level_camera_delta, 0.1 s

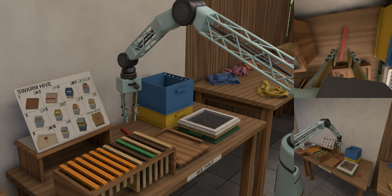R -105 753 1783, 0 100 0, 86 0 52, 36. Base. Camera 874, 0 34 94, 100 1 0

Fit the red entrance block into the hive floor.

R500505500500500500500 B500500500
